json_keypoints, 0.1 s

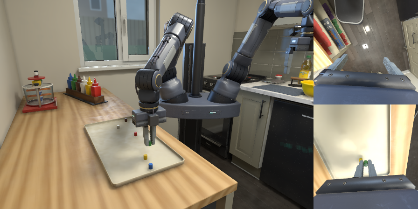R 544 -270 66, 0 0 -100, -42 91 0, 13. L 431 310 305, 0 0 -100, 0 100 0, 110. Base. Camera 1163 -244 395, -96 0 -29, 0 100 0
{"right": {"points": [543.5, -270.8, 185.8, 550.9, -285.3, 65.8, 537.1, -255.4, 65.8]}, "left": {"points": [431.5, 309.8, 424.7, 431.2, 374.8, 304.6, 431.2, 244.8, 304.7]}, "base": [0.0, 0.0, 0.000]}

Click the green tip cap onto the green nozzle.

{"right": {"points": [521.8, -334.6, 197.6, 525.3, -344.1, 77.6, 517.9, -325.5, 77.6]}, "left": {"points": [431.4, 309.6, 424.8, 431.2, 374.5, 304.8, 431.3, 244.5, 304.8]}, "base": [-0.1, 0.0, 0.000]}
